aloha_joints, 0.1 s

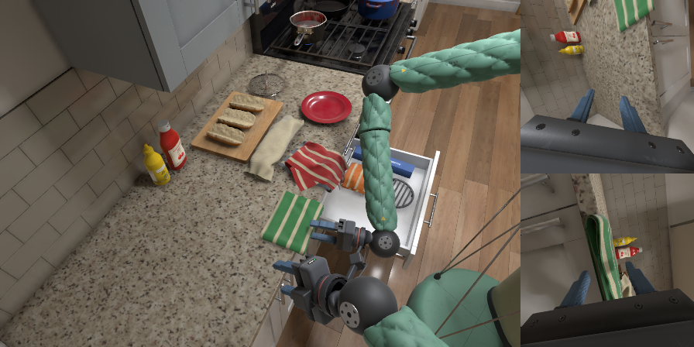R joints 64 23 -116 101 -25 -102 29, 744 -28 432, 97 -22 -5, 5 -1 100, 64. L joints 81 62 -91 115 56 -36 -77, 823 240 697, 65 -45 -62, -28 61 -74, 46. Torso joints 866. Base. Camera 796 518 1366, 11 -64 -76, -99 -7 -8
[1.411, 1.088, -1.586, 2.008, 0.985, -0.627, -1.351, 0.41, 1.111, 0.396, -2.024, 1.758, -0.439, -1.782, 0.504, 0.58, 0.866, 0.000, 0.000, 0.000]

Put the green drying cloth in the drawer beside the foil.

[1.411, 1.088, -1.585, 2.008, 0.985, -0.627, -1.351, 0.41, 1.113, 0.398, -2.021, 1.752, -0.437, -1.773, 0.503, 0.58, 0.866, 0.000, 0.000, 0.000]
